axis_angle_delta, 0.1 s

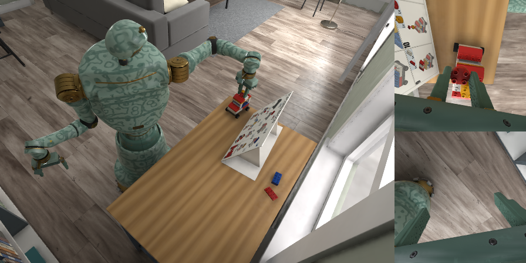R 194 -472 634, 1 0 -100, 5 -100 0, 110. L 206 582 917, 1 -2 -100, -94 -33 0, 31. Base. Camera 996 -23 1741, -58 26 -78, 34 94 6

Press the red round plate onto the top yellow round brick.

right position: 0.0 0.0 0.0
left position: -3.7 2.9 -0.2; rotation: 0.53 0.48 -0.70 0.7; gripper: 0.0
base: 0.0 0.0 0.0
